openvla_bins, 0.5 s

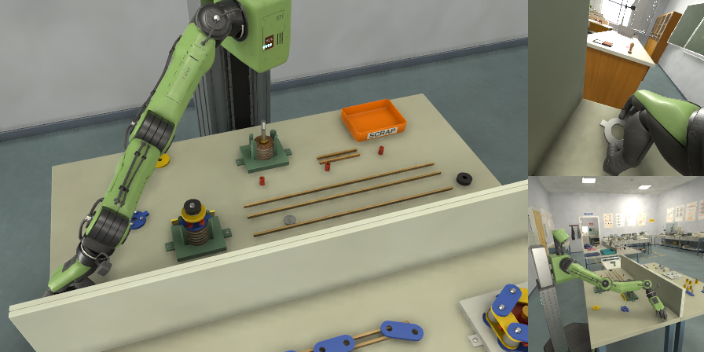R -404 290 1046, 5 87 50, -99 10 -8, 30, tips 16 16 108, 16 79 108, 6 43 73, -10 40 64. Base. Camera 1749, -1 -69 -72

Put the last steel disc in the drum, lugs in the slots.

129 113 111 128 126 128 41 128 128 128 128 128 128 128 128 125 128 128 125 128 128 128
